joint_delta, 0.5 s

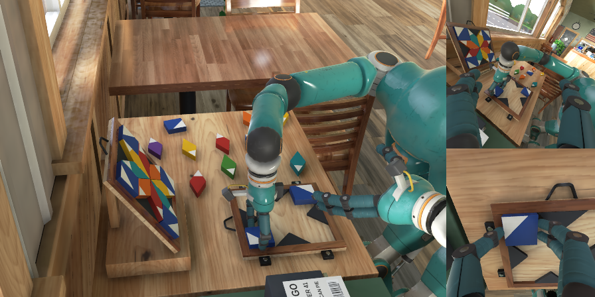R joints 123 23 -69 60 -91 96 -15, 576 71 33, -1 1 -100, -19 -98 -1, 53, tips 0 -35 145, 12 34 147, -12 34 147. L joints 68 60 27 99 121 -91 84, 490 251 298, 20 -96 -21, -90 -26 35, 126, tips 0 75 145, 12 -74 147, -12 -74 147. Torso joints 317. Base. Camera 925 829 801, -27 -79 -55, -95 32 1

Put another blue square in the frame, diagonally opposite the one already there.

R514503506498508514499510t500494500i500506500m500506500 B500500500
